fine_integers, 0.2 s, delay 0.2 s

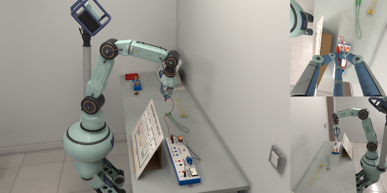R 422 -114 330, -8 18 -98, 93 -33 -14, 0, tips 0 -9 146, 7 4 146, -6 3 147. Base. Camera 150 -1453 1054, 9 88 -47, 99 -13 -4
42240,-11366,32998,-24114,-16936,-492,0,0,-911,14620,700,395,14635,-607,274,14660,0,0,0

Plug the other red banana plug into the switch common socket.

44421,-18822,27128,-24627,-18875,-1139,6,0,-123,14224,-354,-224,14025,513,-297,13951,-4,-11,1
